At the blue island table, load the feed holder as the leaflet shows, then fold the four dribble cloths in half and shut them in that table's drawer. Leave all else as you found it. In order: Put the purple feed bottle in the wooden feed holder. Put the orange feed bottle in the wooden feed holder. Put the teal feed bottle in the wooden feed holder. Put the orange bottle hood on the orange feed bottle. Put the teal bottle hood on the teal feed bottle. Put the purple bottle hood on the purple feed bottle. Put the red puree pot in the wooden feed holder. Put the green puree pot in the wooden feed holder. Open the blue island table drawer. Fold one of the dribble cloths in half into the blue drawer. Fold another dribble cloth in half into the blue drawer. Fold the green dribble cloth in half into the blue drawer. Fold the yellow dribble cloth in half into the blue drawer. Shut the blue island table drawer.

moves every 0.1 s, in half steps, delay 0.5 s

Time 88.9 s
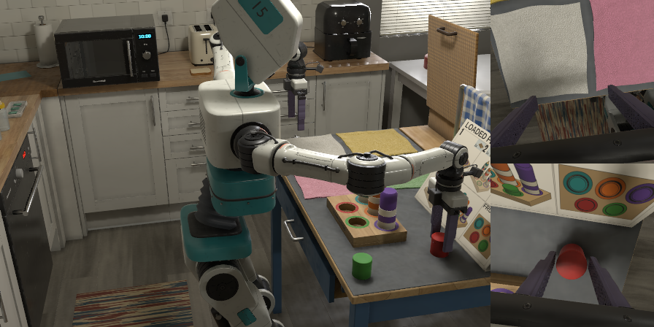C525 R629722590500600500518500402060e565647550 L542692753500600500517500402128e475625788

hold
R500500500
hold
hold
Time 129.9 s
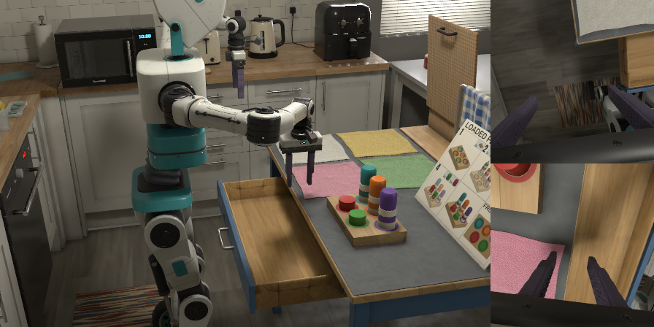C525 R538715674498600505402499482056e509637604 L488679807500600500516500401128e422612843

R577500518
R547502511498500498500
hold
hold
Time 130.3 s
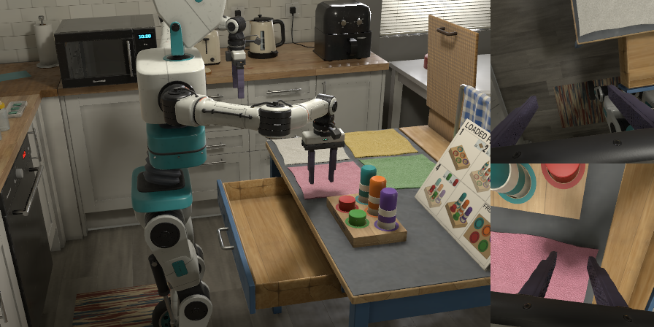C525 R559715679498600502402499482056e517637616 L488679807500600500516500401128e422612843

R500500498
hold
L502500500498500500500
L504502502496500498500
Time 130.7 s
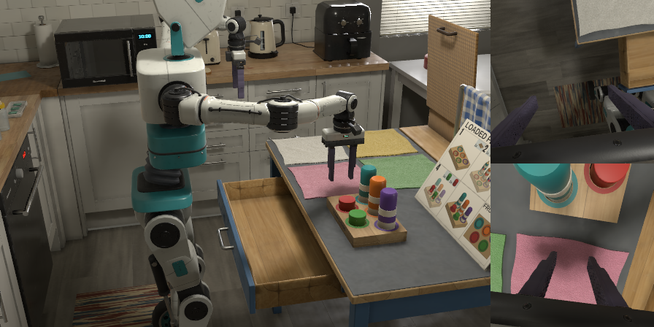C525 R574715682499600500402499482056e522638629 L488679807500600500516500401128e422612843

L508504503492498497500
L512506503488498495500e492524505
L518510505484500495500e489530507
L522512504480500493500e491542509
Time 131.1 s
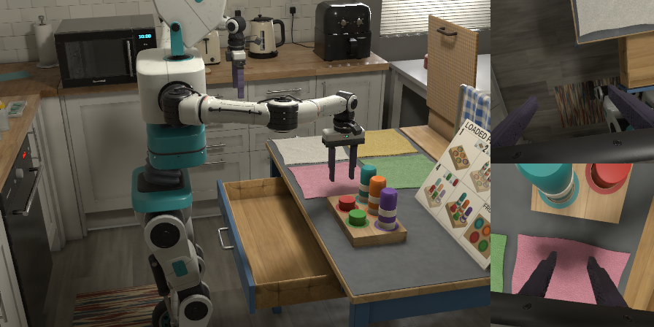C525 R574716682500600500402500482056e522638629 L488679807500600500516500401128e422612843

L528516502479500490500e491552511
L532520500475502490500e495562512
L538524495473504490500
L545528487471508488500e512574507
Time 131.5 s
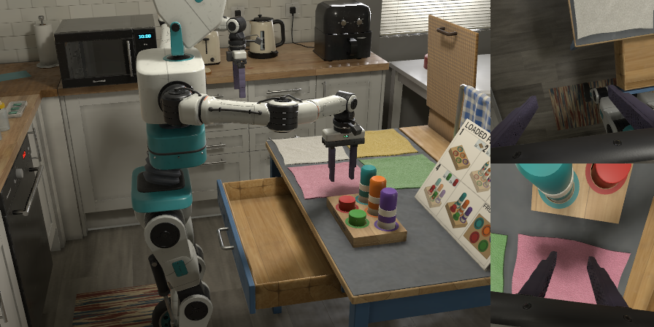C525 R574716682500600500402500482056e522638629 L490679808502600494517494402128e421616844

L550534480471510486500e522588506
L558536470471514484500e532586500
L567536455471518484500e550574496
L570540441473522484500e561570490
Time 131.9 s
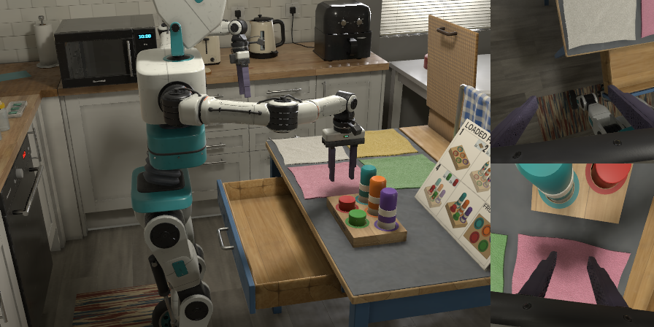C525 R574715682500600500402500482056e522638629 L496683808509597477515475404128e419628847

L573538427475526482500e573564483
L574536415479530482500e584556476
L573532403485532481500e595546469
L572528395489536481500e601530463
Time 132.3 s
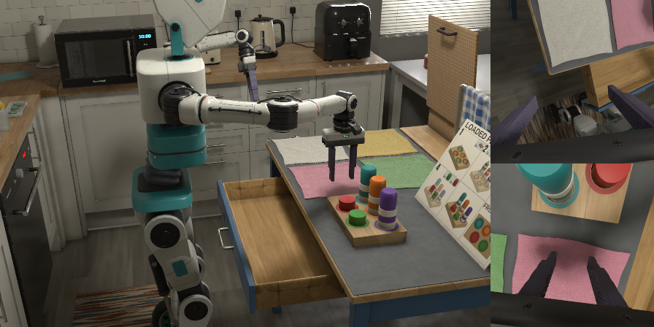C525 R574715682500600500402500482056e522638629 L507690804515587454503453412128e424646848

L566524389495538480500e605512458
L560520388502540478500e604500451
L552518391508540478500e602484447
L549516399512540479500e599470441
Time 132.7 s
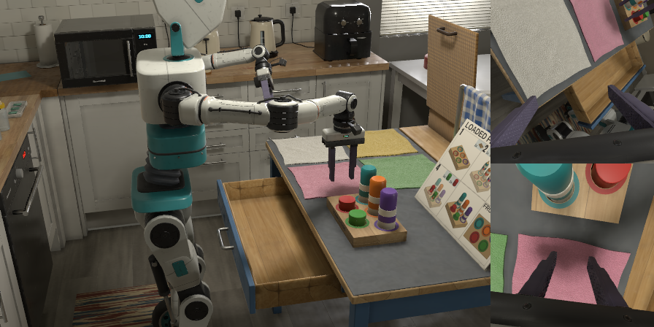C525 R574715682500600500402500482056e522638629 L523698788513575435479438425128e441660844

L545514411516540477500e589462438
L542514425520538475500e579454438
L541510439524536474500e569446439
L540506453526532476500e556444440
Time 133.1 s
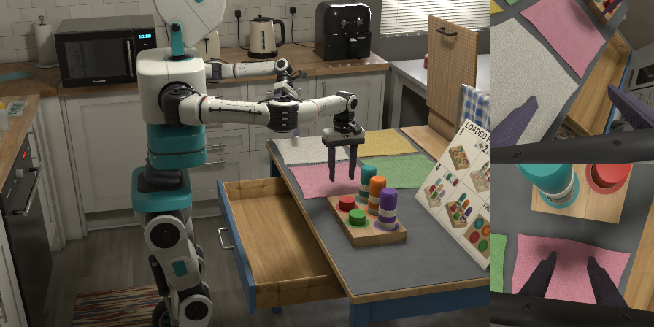C525 R574716682500600500402500482056e522638629 L538704763502570429449440439128e465664834

L539504467526530476500e548442441
L538500479526528478500e538444445
L537494487524524480500e530446450
L535492492521520482500e521454457
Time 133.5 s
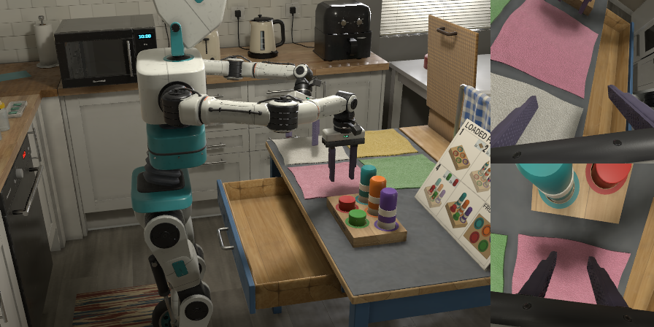C525 R574716682500600500402500482056e522638629 L548707743494579438423457453128e486656820

L530490496519516483500e517460461
L526490500517512485500e510464471
L520492501513508489500e508476478
L514492501508506495500e503486484
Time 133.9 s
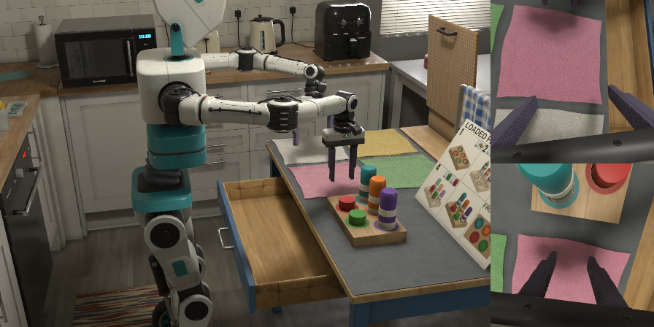C525 R574716682500600500402500482056e522638629 L557708735496590457407480468128e497644806

L506498500e501496492
L502500500500500498500
L500500500
L500500500500500500500
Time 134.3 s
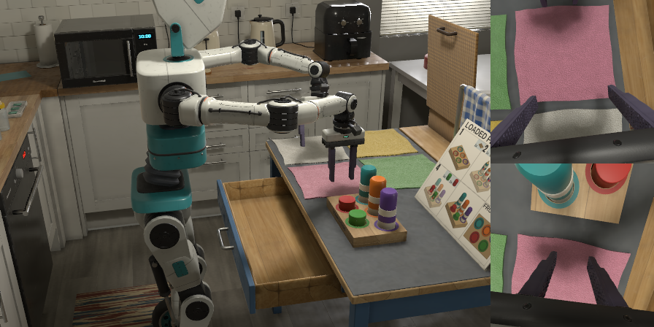C525 R574716682500600500402500482056e522639629 L563707734502595470402495479128e501635797

L500500500
R500504500 L500510498504500500460
R498510502 L500526494508500503460
R498514502 L501538490512500503460
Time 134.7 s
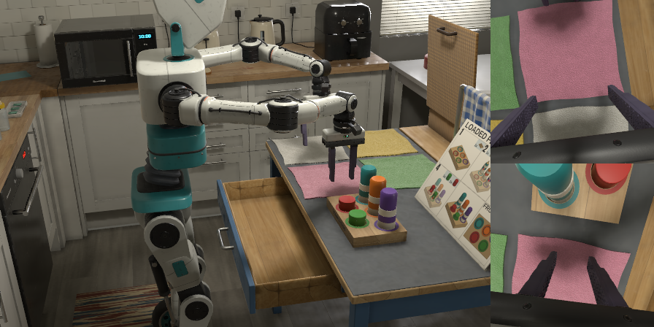C525 R574716682500600500402500482056e522638629 L566706734505597474402500482128e502633795

R498516502 L501542490514500503460
R498516502 L501542490514500503460
R496514502 L501540490514500501468
R498514502 L501536492510500501500
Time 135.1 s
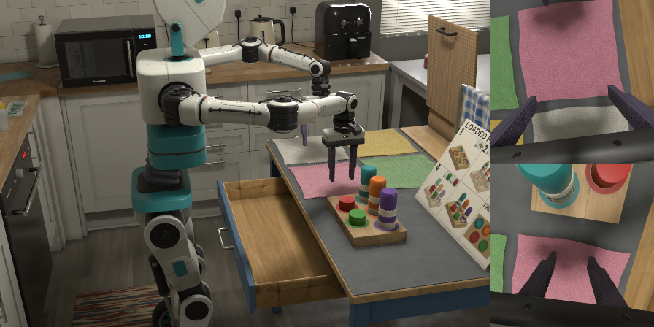C525 R574716682500600500402500482056e522639629 L566706734505597475402500482128e502633795

R500516500 L500528498
R500516502 L500520500502500500500
R498516502 L500518500e500504494
R500516500 L500520500e500506496
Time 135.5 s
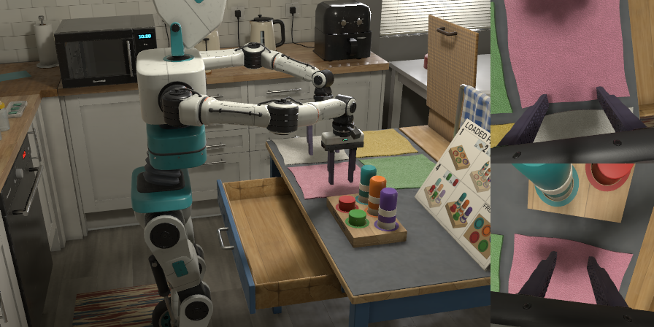C525 R573719683500600500402500482056e522640629 L566714732502599484402499482088e504637786

R500516500 L502518500e498504498
R500512500 L500514500e500508498
L500506500e500504500
R500502500 L500502500
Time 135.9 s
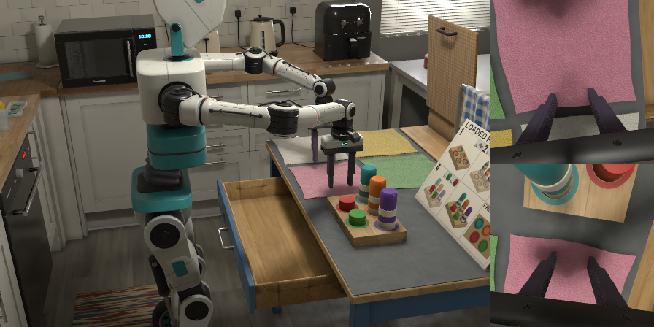C525 R573722683500600500402500482056e522642629 L566722731501599490402499482056e505640781

hold
hold
R500504500 L500504500
R500506500 L500506500
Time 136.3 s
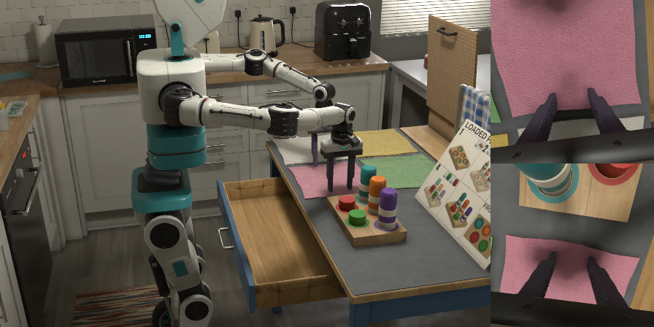C525 R573726683500600500402500482056e522643630 L566726731501599490402500482056e505641780

R500508500 L500508500
R500508500 L500510500
R500508500 L500510500
R500508500 L500508500
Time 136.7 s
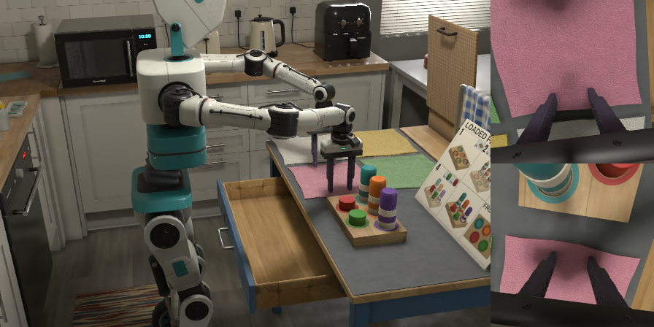C525 R573726683500600500402500482056e522644630 L566726731501599490402500482056e505641780

hold
hold
R500506500500500500494 L500504500500500500494
hold
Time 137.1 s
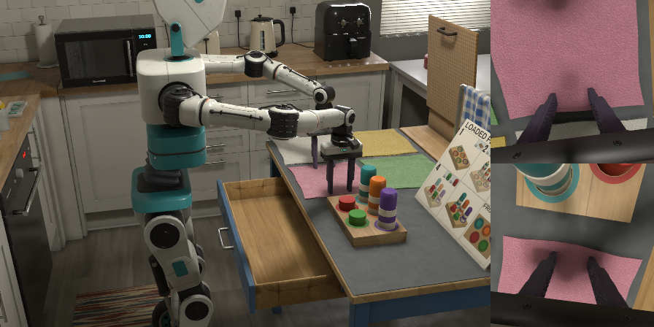C525 R573728683500600500402500482056e522644630 L566728731501599490402500482056e505642780

hold
hold
hold
hold
R500504500500500500494 L500504500500500500494
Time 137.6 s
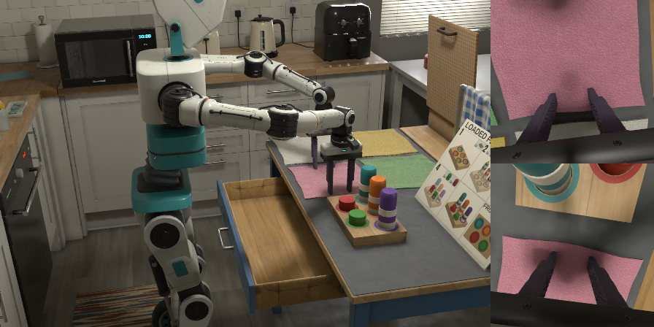C525 R573728683500600500402500482056e522645630 L566728731502599490402500482056e505643780

hold
R502504500500500500497 L498504500500500502497
hold
hold
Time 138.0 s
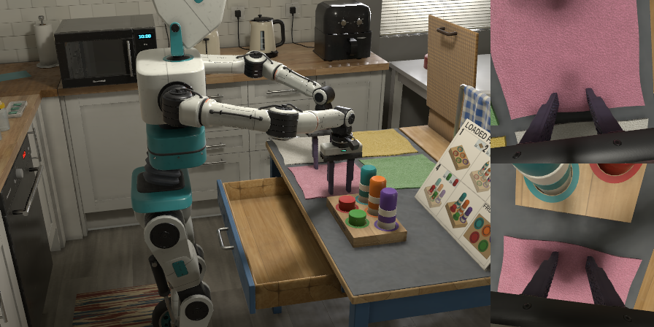C525 R573728683500600500402500482050e522645630 L566728731502599490402500482050e505643780

hold
hold
R500500500 L500500500500500500500
R500500500500500500503 L500500500500500500503
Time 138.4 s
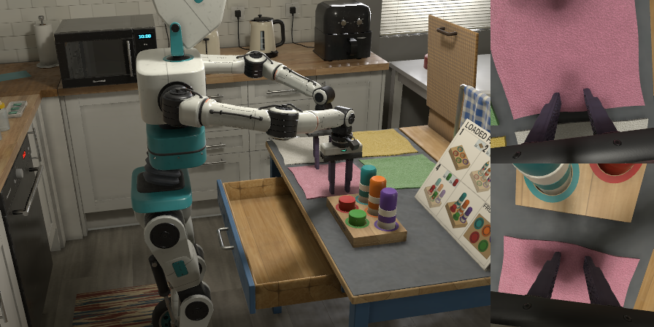C525 R573728683500600500402500482042e522645630 L566728731502600490402500482042e505643780

R502502500 L500502500
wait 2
R500504500 L500504500
R500506500500500500497 L498506500498500500497
L498506500
R500506500
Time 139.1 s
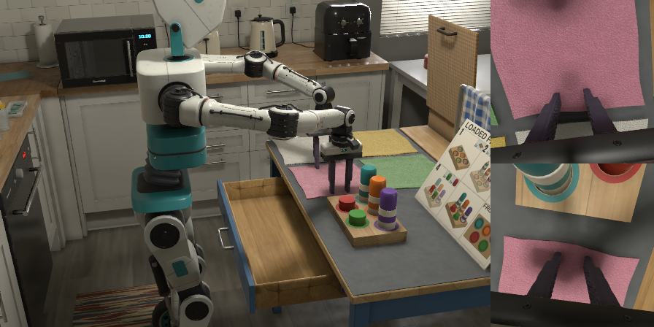C525 R573728683500600500402500482042e522645630 L566728731502600490402500482042e505643780

R500506500500500500497
L498506500500500502497
R502506500500500500497
L500506500500500502497
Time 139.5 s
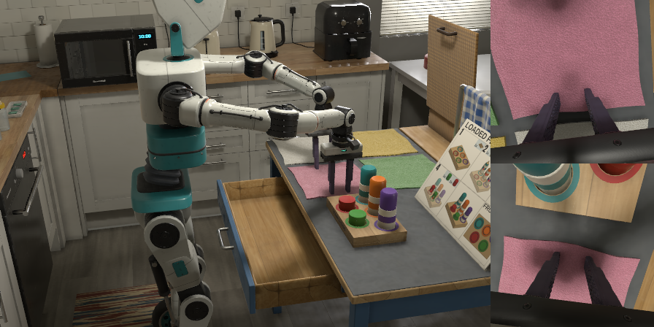C525 R573728683500600500402500482044e522645630 L566728731502599489402500482045e505643780

R500506500500500500497
L500506500500500500497
R500506500500500500497
L498506500500500500497
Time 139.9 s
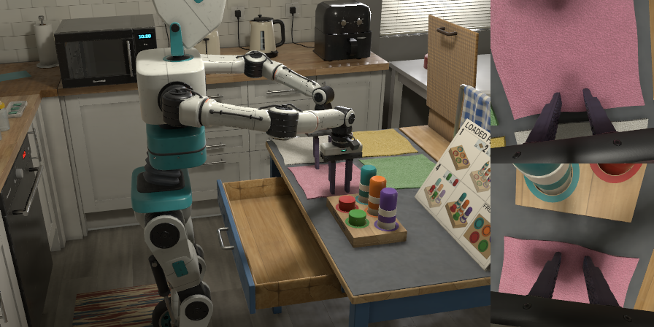C525 R573728683500600500402500482038e522645630 L566728731502599489402500482040e505643781

R502506500500500500497
L500506500500500502497
R500506498500500500497
L500506500500500502497
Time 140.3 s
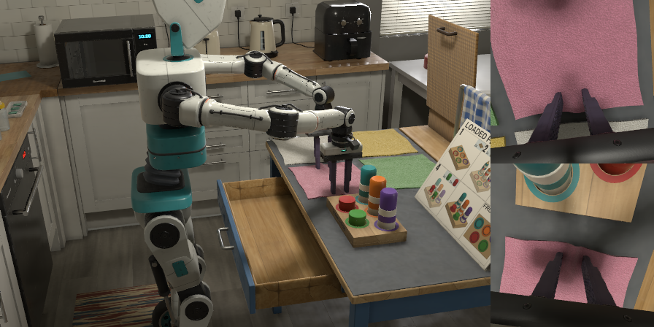C525 R573728683500600500402500482033e522645630 L566728731502599489402500482035e505643780

R502506498500500500497
L500506500500500500497
R500506500500500500497
L500506500500500500497
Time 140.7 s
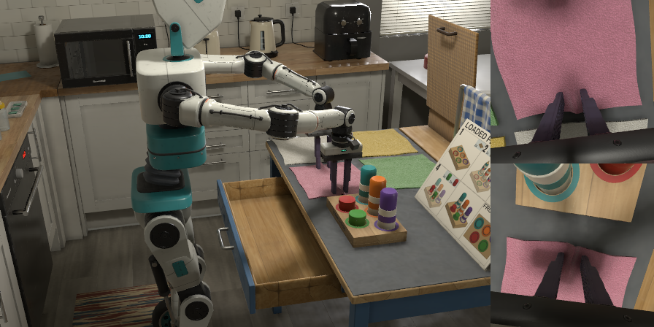C525 R573728683500600500402500482030e522645630 L566728731502599489402500482030e505643780

R500506498500500500497
L498506500500500502497
R502506498500500500497
L500506500500500500497
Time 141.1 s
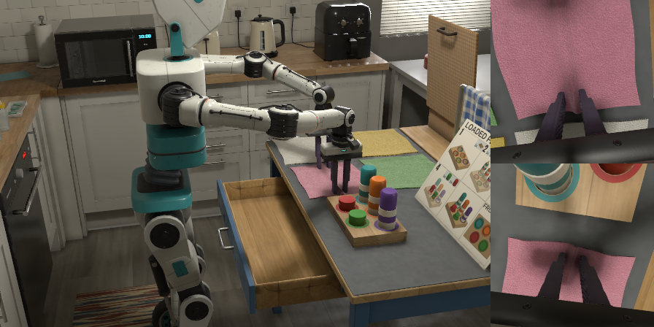C525 R573728683500600500402500482023e522645630 L566728731502599489402500482025e505643780

R502506498500500500497
L500506500500500502497
R500506498500500500497
L498506500500500500497
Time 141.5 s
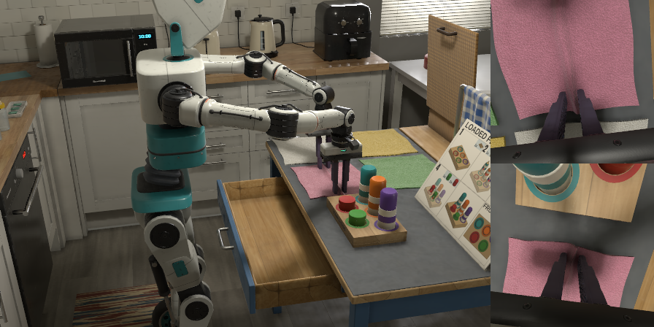C525 R573728683500600500402500482018e522645630 L566728731502599489402500482020e505643780

R502506498500500502497
L500506500500500502497
R500506498498500500497
L500506500500500500497
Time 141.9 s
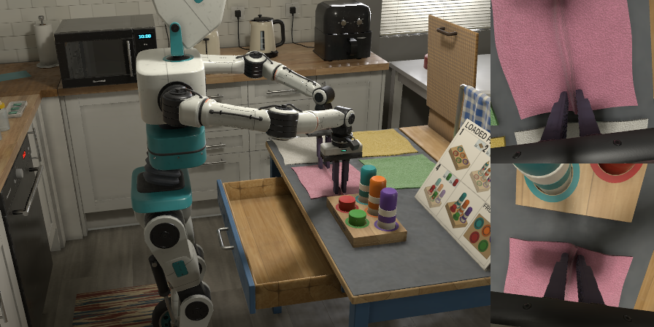C525 R573728683500600500402500482013e522645630 L566728731502599489402500482015e505643780

R500506500500500500497
L500506500500500500497
hold
hold
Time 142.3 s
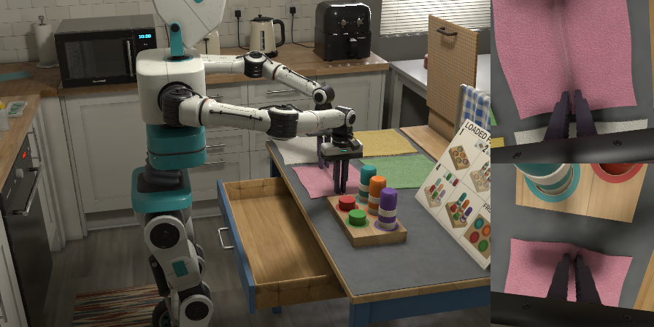C525 R573728683500600501402500482011e522645630 L566728731502599489402500482010e505643780

hold
R500506498500500500507
L500506500500502500507
hold
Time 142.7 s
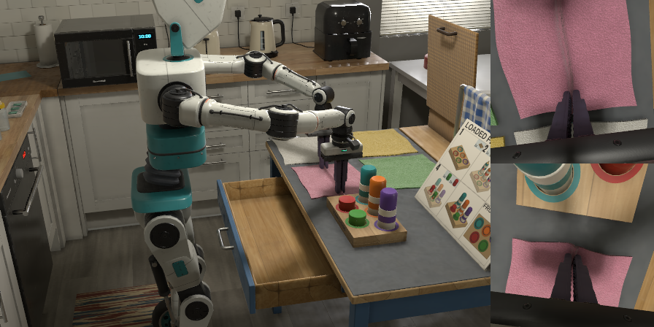C525 R573728683500600500402500482005e522645630 L566728731502599489402500482005e505643781

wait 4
R500500498 L502498500
R500492498 L502492500
R500486500 L500486500
R498484500 L500482500
R498484500 L500482502
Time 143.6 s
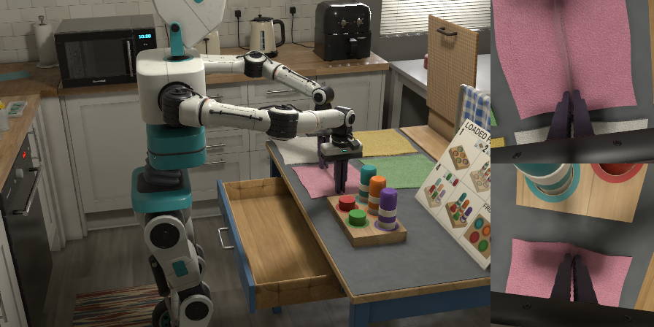C525 R573728683501600501402501482005e522645630 L566728731502599490402500483005e505643781

R500482500 L500482500
R502476500 L500476500
R500470500 L500470500
R500466500 L500468500
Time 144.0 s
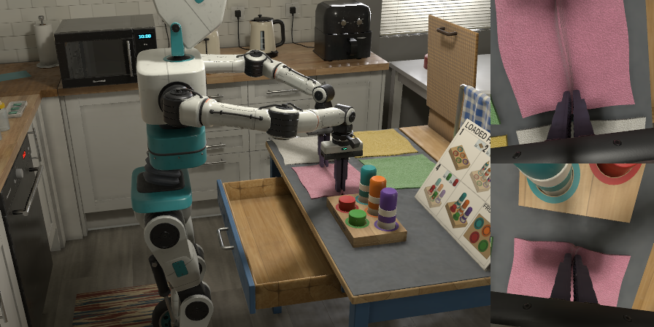C525 R573726683500600500402500482005e522644630 L566726731502599489402500483005e505642781

R500466500 L500466500
R500466500 L498466500e500478502
R500466500 L498468500e498476502
R500466500 L498468500
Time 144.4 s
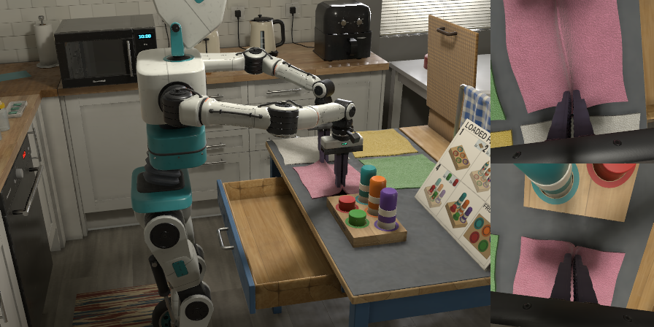C525 R573721683500600500402500482005e522642629 L566721731502599489402500483005e505640782

R500466500 L498468500
R500468500 L500466500
R500468500 L498466500
R496468500 L494468500
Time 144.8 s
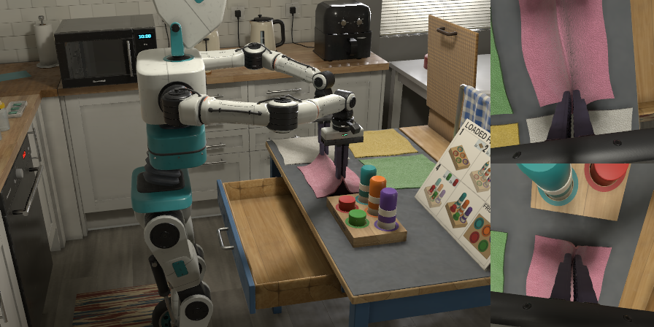C525 R573714683500600500402500482005e522638628 L565713731502599489402500483005e505635783

R492470497 L490470499
R492470497 L490472499
R492470497 L490470497
R492472499 L488470497
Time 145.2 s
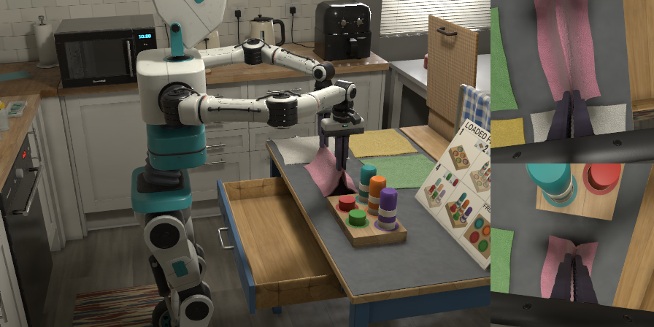C525 R573706683500600500402500482005e521635628 L565706731502599489402500483005e505631783

R492474499 L488474499500500502500e496476502
R494484498 L494484500e498484498
R498494498 Le500498498
hold
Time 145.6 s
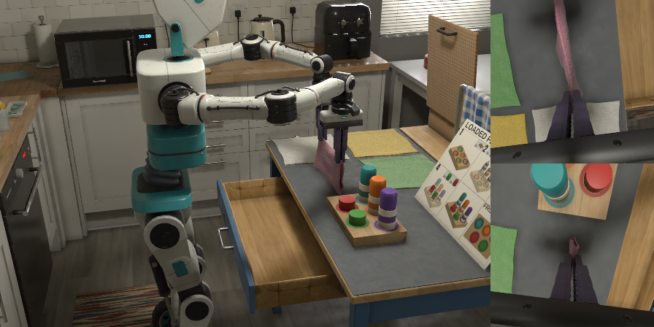C525 R571699683500600500402501482005e521632627 L563699731502599489402500483005e504628785

hold
hold
hold
hold
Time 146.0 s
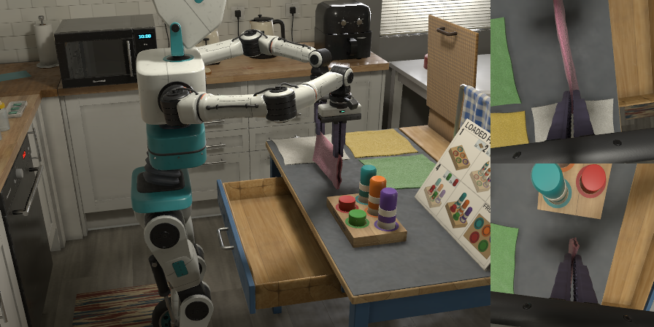C525 R570695682500600500402500482005e520630626 L562694730501599489402499483005e503624786

hold
hold
hold
hold
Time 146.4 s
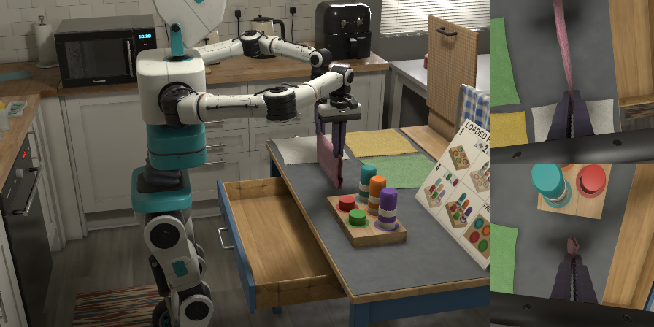C525 R570695682500600500402500482005e520630626 L562695730501599489402499483005e503624785

hold
hold
hold
hold
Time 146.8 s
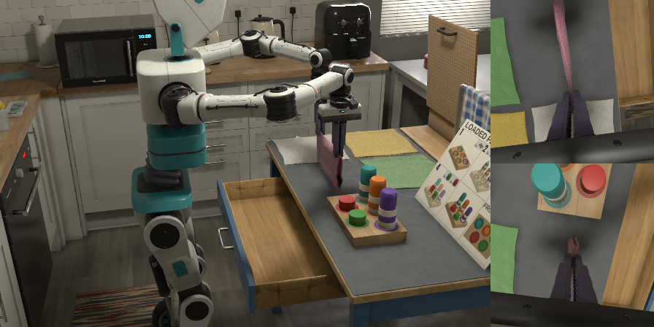C525 R570695682500600500402500482005e520630626 L562695730501599489402499483005e503624785

hold
hold
hold
hold
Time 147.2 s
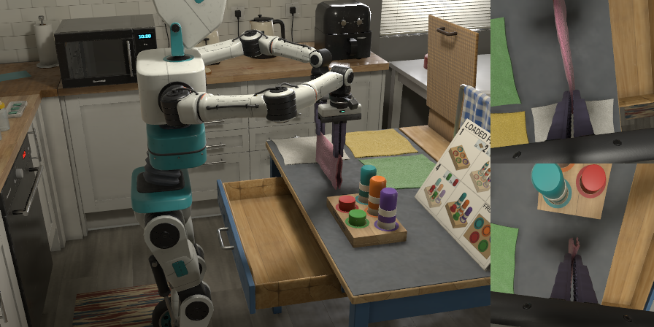C525 R570695682500600500402500482005e520630626 L562695730501599489402499483005e503624785

hold
hold
hold
hold
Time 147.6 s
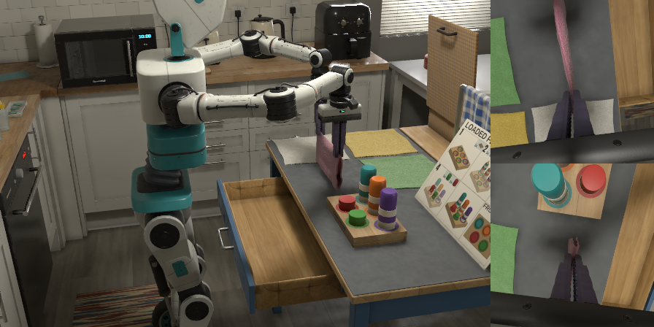C525 R570695682500600500402500482005e520630626 L562695730501599489402499483005e503624785

hold
hold
hold
hold
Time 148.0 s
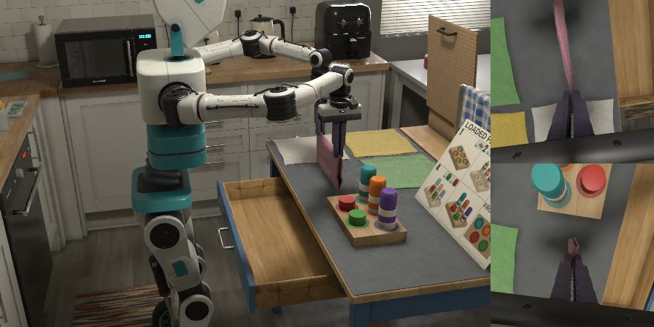C525 R570695682500600500402500482005e520630626 L562695730501599489402499483005e503624785

hold
hold
R476500496 L474500494
R451500490 L449500488
R441498486 L441496488
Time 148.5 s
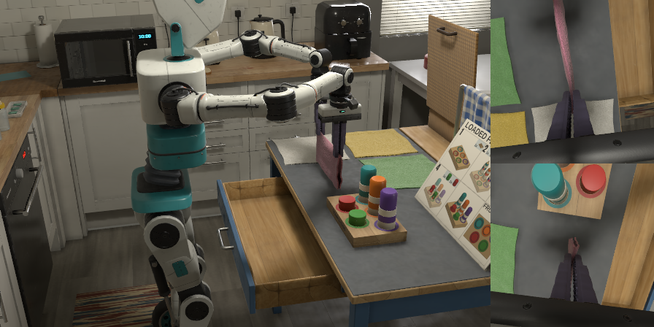C525 R570695682500600500402500482005e520630626 L562695730501599489402499483005e503624785

R441498486500500502500 L443498488
R443500488e482492467 L443502488
R443502488 L443500488
R441500488 L443498488e491482513
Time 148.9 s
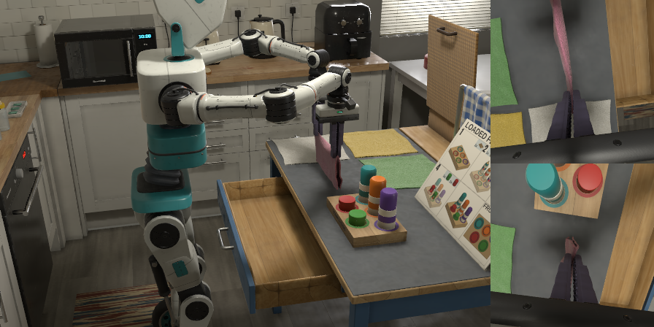C525 R568695682500600500402500482005e520630624 L559695730501599489402499483005e503624787

R443500486 L443500484
R454502477 L452502476
R462504467 L462504467
R465504461 L465506461
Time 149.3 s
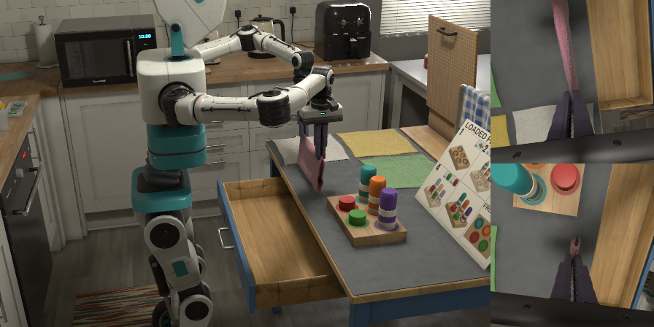C525 R554695679501600500402501482005e515629615 L545695727502599489402500482005e500621794

R465504461 L465504461
R465504461 L465504461
R469508462 L469506462
R485522457 L483522457498500500500e508500467
